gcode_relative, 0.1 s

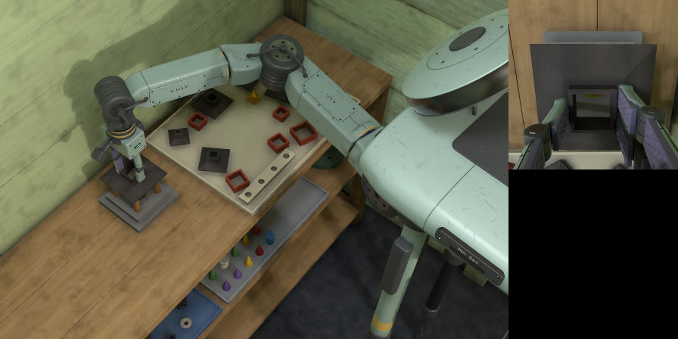R 732 306 879, 0 0 -100, 100 9 0, 41. Base. Camera -179 793 2247, 42 -41 -81, -70 -71 -1

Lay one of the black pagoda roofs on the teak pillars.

G91 G1 X0.0 Y0.1 Z-2.1 A0.0 B0.0 C0.0 S31.8
